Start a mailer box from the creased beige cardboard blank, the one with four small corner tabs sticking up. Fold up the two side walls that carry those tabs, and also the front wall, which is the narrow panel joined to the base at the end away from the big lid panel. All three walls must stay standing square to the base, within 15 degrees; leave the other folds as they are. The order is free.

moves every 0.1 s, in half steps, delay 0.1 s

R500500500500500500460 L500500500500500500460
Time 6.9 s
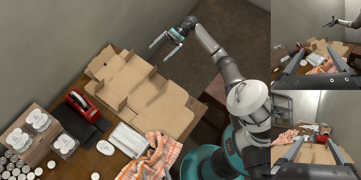C563 R519799448430506429428490569080e604815443 L513802318478508597596518521080e588823248

R501506502505500496460 L501504512497500500460
R505516506511502492460 L501512532492500496460
R506526511516504485460 L502524556485500494460
R507530512519504483460 L502534576480500493460
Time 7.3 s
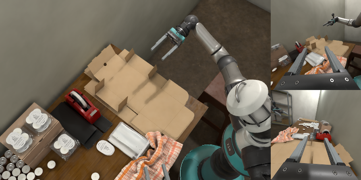C563 R520802449430516430429489569048e606814444 L514804325478514597597517519053e586822248

R508532514521504481460 L502538589474500492460
R508532514523504480461 L503540593473500491460
R508532514523502480500 L506540594473500491465
R508532514521504481500 L506540594474500492500
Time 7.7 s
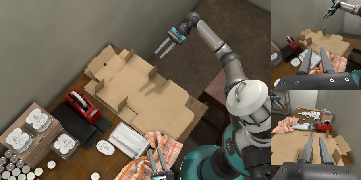C563 R521809452432537436429488569012e608809446 L514813345480534592598514516017e576821253

R509532516521504481500 L503540593474500492500
R509530516521504481500 L505540592473500491500
R509530516521504481500 L505540592473500491500
R509532516521504481500 L505540592473500491500
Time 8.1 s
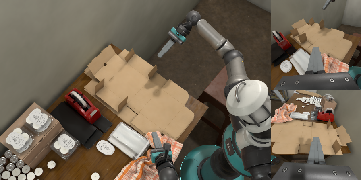C563 R523815455436555446429487570000e611806448 L515822365483552584599510513000e562820267

R509532516521504479500 L503540590474500489500
R509530516523504480500 L503540590474500489500
R511530514521504481500 L507546588473500491500
R512530516521504481500 L507552585473500491500
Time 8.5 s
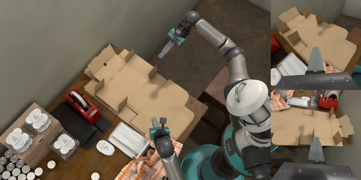C563 R526822459444572458430486570000e612803449 L516831385488569571599505512000e552817287

R511530517521502481500 L505558576474500492500
R511528517521502481500 L504564568474500492500
R509526516519504483500 L503560553478500494500
R510522513518504484500 L502546536485500496500
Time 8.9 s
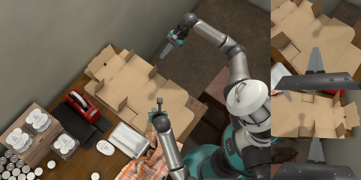C563 R528828462454584472429485569000e613799451 L517844400493582557599501511000e549813307

R506514508512502489500 L501528517490500497500
R502506503 L500512507
L501502502
hold
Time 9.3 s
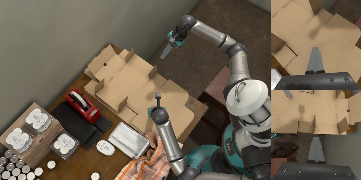C563 R529830464458588476429485569000e612798451 L517848403494584554599500511000e549812311

hold
hold
Re491520494
Re482534489
Re479538486
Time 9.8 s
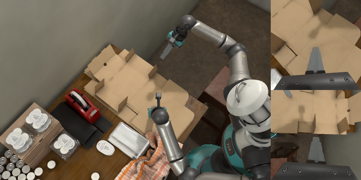C563 R529830463458588476429485569000e611802450 L517848403494584554599500511000e549812311

Re478534487
Re478532487
Re482524489
hold
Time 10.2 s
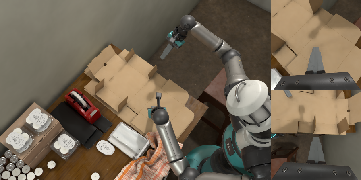C563 R529830463458588476429485569000e606808447 L517848403494584554599500511000e549812311

hold
hold
R495518494e510498500 L499516498
R490534487e517498499 L500530497
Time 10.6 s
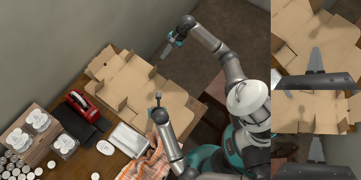C563 R528831463458588476429485569000e606808447 L517848403494584554599500511000e550812311

R487544482e514504495 L500532497
R483544481 L500524500
R478524474 L500514500
R473498468
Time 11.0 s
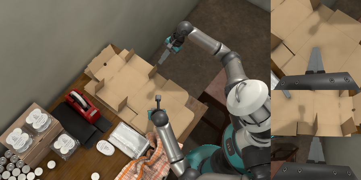C563 R525840459458588476429485569000e608810446 L517853402494584554599500511000e551814310

R464478459
R458470451 L502514499499500498500
R453474445
R449484443500500500500
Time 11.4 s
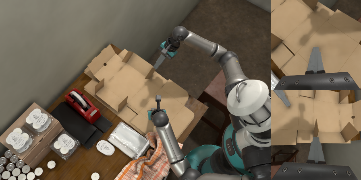C563 R517835450458588477429485569000e602808448 L517853402494583555599500511000e551814310

R448498442
R452508444
R461516452
R468514461
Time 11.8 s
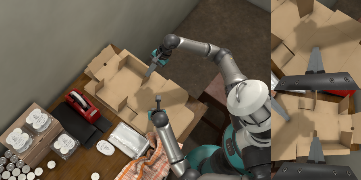C563 R507835437459588477429485569000e595805450 L517853402494583555599500511000e551814310

R464498459
R457482450 L502514499
R447474440e442466509
R442480434e435464504
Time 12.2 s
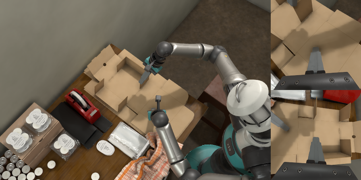C563 R499833427459588477429485569000e586800451 L517853402494583555599500511000e551814310

R440488435e432476494
R443492438e431510475
R442496434e425536457
R439498426
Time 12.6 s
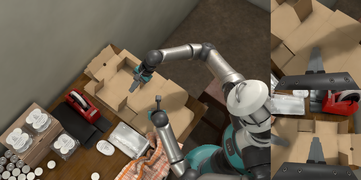C563 R486831413459588477429485569000e570800447 L517853402494583555599500511000e551814310

R436496426
R437494427
R454512447
R477536473
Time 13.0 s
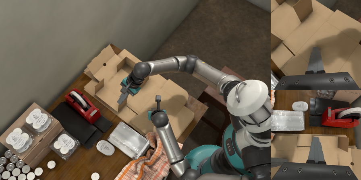C563 R473830397459588477429485569000e555805435 L517853402494583555599500511000e551814310

R490546490
R492540493
R505518506
R519494525
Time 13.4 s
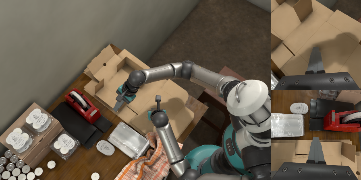C563 R471838395459588477429485569000e556808433 L517853402494583555599500511000e551814310

R534478545
R542472556
R547478562
R551486564
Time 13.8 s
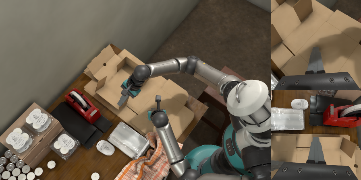C563 R479833404458588477429484569000e565804442 L517853402494583555599500511000e551814310

R552498561
R548510559e567464542
R539518548e556470530
R528520534
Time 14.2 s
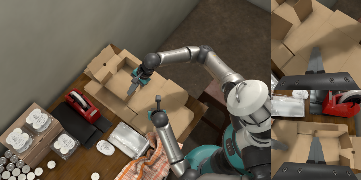C563 R489834417458588477429484569000e579797451 L517853402494583555599500510000e551814310

R515516519
hold
R502506506
hold
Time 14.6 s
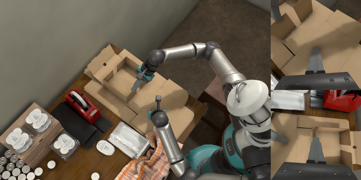C563 R492836420458587476429484569000e582797452 L517853402494583555599500510000e551814310

hold
R499492518505500504500
R497476540510498510500
R491474564511496517500 L500516497
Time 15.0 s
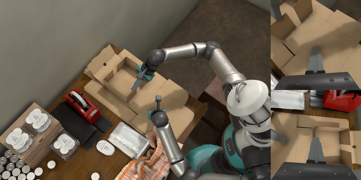C563 R492834423456587478429481568000e583796453 L517853402494583555599500510000e551814310

R485486589514496522500
R481498607515496523500
R478502610515496523500 L500518497
R478502607517496525500
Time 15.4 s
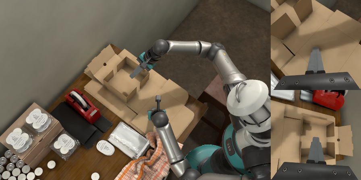C563 R489831443443581485432464563000e589801451 L517853402494583555599500510000e551814310

R480502609517496525500
R480504609515496523500 L500520497
R478502607517494525500e493504498
R475512602518494527500
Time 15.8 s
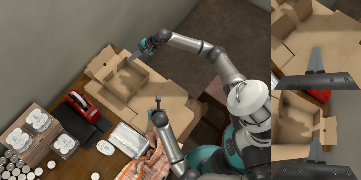C563 R485832466429570491438445556000e589804450 L517853402494583555599500510000e551814310

R468526597519496528500
R461548575518496527500 L500522497
R456566551517494525500
R460566530516496521500
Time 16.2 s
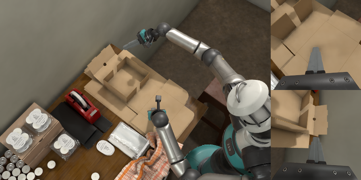C563 R478838484417555496449427545000e580809446 L517853402494583555599500510000e551814310

R469554516511498514500 L500524497
R480532507506498508500
hold
R497504500
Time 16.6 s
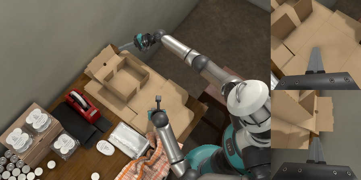C563 R472848488412547498456419540000e572811442 L517853402494583556599500510000e551814310

hold
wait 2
R498502501
hold
R497502502
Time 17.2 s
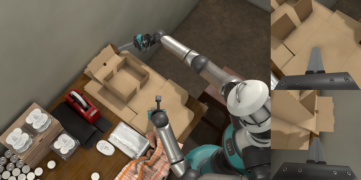C563 R472848487412547498456419539000e573811442 L517853403494583556599500510000e551814310

hold
hold
hold
R486508498
R474514495
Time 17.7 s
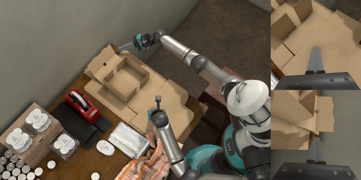C563 R472848488412547498456419539000e571810441 L517853403494583556599500510000e551814310

R465518494
R466518495
R471512492
R479508489
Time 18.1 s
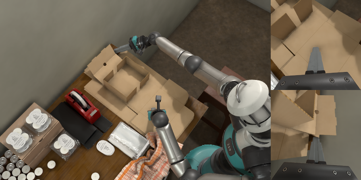C563 R465851486412547498456419540000e561806439 L517853403494583556599500510000e551814310

R486504488
R490500487
R502486489
R511472484
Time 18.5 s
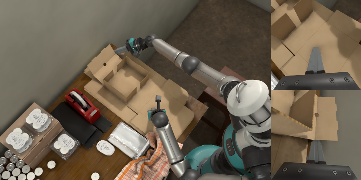C563 R463851484412547498456419539000e563809438 L517853403494583556599500510000e551814310

R520462477
R525460471
R533464465
R537472462
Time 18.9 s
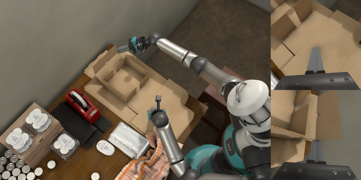C563 R467842479412547498456419539000e578813442 L517853403494583556599500511000e551814310

R537482462
R530488470e552504508
R517494482
hold
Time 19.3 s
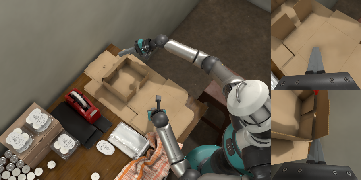C563 R475838472412547498456419539000e588814444 L517853403494583556599501511000e551814310

hold
hold
R496492511 L502508496
R494478522500500500540 L501490494496500498540
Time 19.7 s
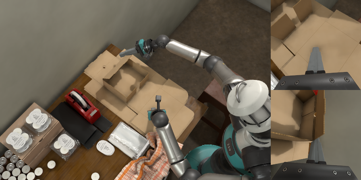C563 R475837473412547497456420540000e588814444 L517853402494583555599500511000e551814310

R509460531500500500540 L500468490497500500540
R528450534500500500540 L501446484500500500540e484480485
R546446531500500500540 L503440468500500500540e480478470
R558444524500500500540 L502438450499500498540
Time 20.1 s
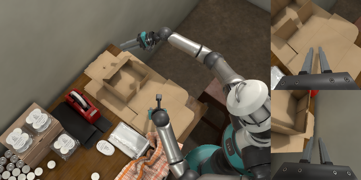C563 R480828480412547497456420540027e591809447 L518843398494584554599500511027e548811306

R566446518500500500540 L504438442500500500540
R564452514500500500540 L503444445500500500540
R548464511500500500535 L503456458500500500535
R532476506 L501470472
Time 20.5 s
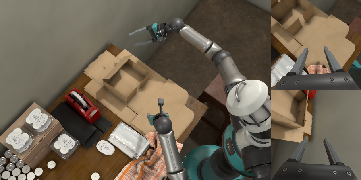C563 R493817483412547497456419539063e599809448 L518831387494584554599500511063e546809298

R517488502 L500486487
L499496496
L500500500
R498502501
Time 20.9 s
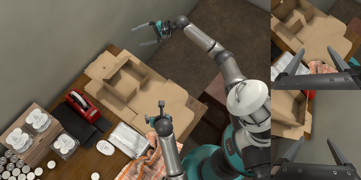C563 R495815483412547497456420540080e601809448 L518829385494584554599500511080e545808296

hold
hold
hold
hold
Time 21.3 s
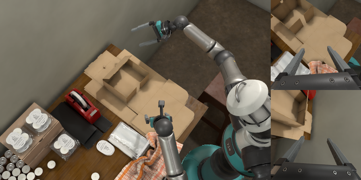C563 R495816483412547497456420540080e600809448 L518829385494584554599500511080e545808296

hold
hold
hold
hold
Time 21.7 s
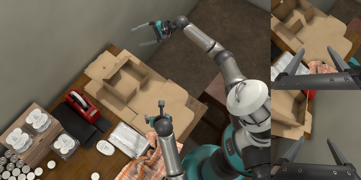C563 R495816483412547497456420540080e600809448 L518829385494584554599500511080e545808296

done
